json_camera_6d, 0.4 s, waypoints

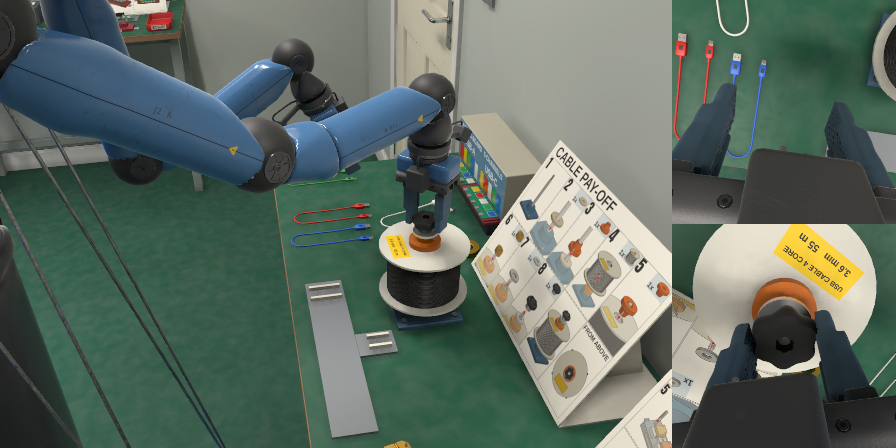R 155 -9 1167, 4 83 55, -82 -29 50, 46. L 24 -131 1321, 45 71 54, 14 53 -83, 70. Base. Camera 1630, -4 -84 -54
{"right": {"position": [0.155, -0.009, 1.167], "rotation": [-0.574, 0.470, -0.670, -0.818, -0.288, 0.498], "gripper": 0.046}, "left": {"position": [0.024, -0.131, 1.321], "rotation": [0.882, -0.450, -0.137, 0.144, 0.535, -0.833], "gripper": 0.070}, "base": [0.000, 0.000, 0.000]}

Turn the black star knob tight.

{"right": {"position": [0.155, -0.009, 1.166], "rotation": [-0.587, 0.465, -0.663, -0.809, -0.296, 0.508], "gripper": 0.070}, "left": {"position": [0.024, -0.131, 1.320], "rotation": [0.886, -0.444, -0.137, 0.140, 0.536, -0.833], "gripper": 0.070}, "base": [0.000, 0.000, 0.000]}
